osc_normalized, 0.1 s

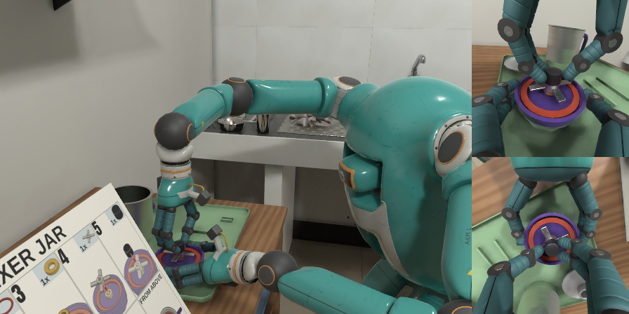R 578 47 75, 0 0 -100, 75 67 1, 21, tips 0 -19 144, 12 20 146, -12 18 145. L 573 57 38, 61 -75 -26, -76 -64 7, 96, tips 0 58 146, 12 -56 147, -12 -54 147. Base. Camera 669 868 533, -24 -92 -32, -97 25 0

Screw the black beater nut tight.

[-0.001, 0.000, -0.003, 0.000, 0.000, -0.027, 0.75, 0.000, 0.006, 0.003, 0.000, -0.014, 0.000, 0.000, -0.007, 0.003, 0.000, 0.000, 0.000, 0.000, 0.000, 0.000, -0.28, 0.000, 0.000, 0.000, 0.000, 0.000, 0.000, 0.000, 0.000, 0.000, 0.000, 0.000, 0.000]
